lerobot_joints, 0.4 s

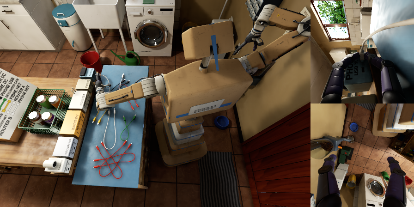R joints 11 131 6 130 -73 42 45, 227 -439 253, 0 0 -100, 0 100 0, 126, tips 0 -74 146, 0 74 147. L joints 28 67 -95 54 62 4 104, 466 621 50, 100 1 -9, -9 -1 -100, 7, tips 0 11 146, 0 -12 146. Torso joints 556. Base. Camera -453 344 1077, 47 -9 -88, -24 -97 -3
{"right_j1.pos": 10.9, "right_j2.pos": 131.4, "right_j3.pos": 6.0, "right_j4.pos": 129.6, "right_j5.pos": -72.8, "right_j6.pos": 41.7, "right_j7.pos": 44.6, "right_grip.pos": 100, "right_thumb_x.pos": 0.0, "right_thumb_y.pos": -74.4, "right_thumb_z.pos": 146.1, "right_index_x.pos": 0.0, "right_index_y.pos": 73.6, "right_index_z.pos": 146.7, "left_j1.pos": 28.3, "left_j2.pos": 67.3, "left_j3.pos": -94.8, "left_j4.pos": 53.9, "left_j5.pos": 62.0, "left_j6.pos": 4.0, "left_j7.pos": 103.6, "left_grip.pos": 5, "left_thumb_x.pos": 0.0, "left_thumb_y.pos": 11.4, "left_thumb_z.pos": 145.7, "left_index_x.pos": 0.0, "left_index_y.pos": -11.8, "left_index_z.pos": 145.9, "t1.pos": 555.6, "forward.pos": 0.0, "left.pos": 0.0, "turn_left.pos": 0.0}

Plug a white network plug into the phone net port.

{"right_j1.pos": 10.8, "right_j2.pos": 131.5, "right_j3.pos": 6.0, "right_j4.pos": 129.6, "right_j5.pos": -72.7, "right_j6.pos": 41.7, "right_j7.pos": 44.7, "right_grip.pos": 100, "right_thumb_x.pos": 0.0, "right_thumb_y.pos": -74.4, "right_thumb_z.pos": 146.1, "right_index_x.pos": 0.0, "right_index_y.pos": 73.6, "right_index_z.pos": 146.8, "left_j1.pos": 28.1, "left_j2.pos": 66.3, "left_j3.pos": -94.0, "left_j4.pos": 50.7, "left_j5.pos": 61.8, "left_j6.pos": 5.3, "left_j7.pos": 105.1, "left_grip.pos": 0, "left_thumb_x.pos": 0.0, "left_thumb_y.pos": -10.0, "left_thumb_z.pos": 133.9, "left_index_x.pos": 0.0, "left_index_y.pos": 18.8, "left_index_z.pos": 127.8, "t1.pos": 555.6, "forward.pos": 0.0, "left.pos": 0.0, "turn_left.pos": 0.0}
